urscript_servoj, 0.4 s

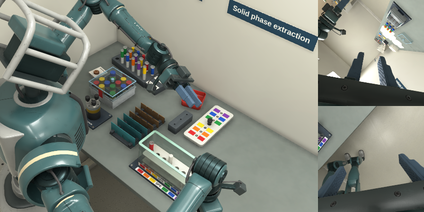R joints 104 77 -84 110 -80 107 -145, 381 -380 277, 0 0 -100, 0 -100 0, 110. L joints 127 31 -123 107 43 12 103, 482 -65 384, 27 -93 -26, 78 36 -51, 30. Torso joints 443. Base. Camera 59 -855 1188, 27 68 -68, 95 -32 6
servoj([1.8140, 1.3443, -1.4607, 1.9235, -1.3978, 1.8761, -2.5331]) # right
rq_move(0) # right
servoj([2.2126, 0.5428, -2.1422, 1.8665, 0.7552, 0.2058, 1.7917]) # left
rq_move(185) # left
set_torso([0.443])
set_base([0.000, 0.000, 0.0000])

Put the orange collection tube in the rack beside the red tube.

servoj([1.8146, 1.3439, -1.4602, 1.9232, -1.3976, 1.8773, -2.5330]) # right
servoj([2.1416, 0.6794, -2.0644, 1.8713, 0.2282, 0.5385, 1.4480]) # left
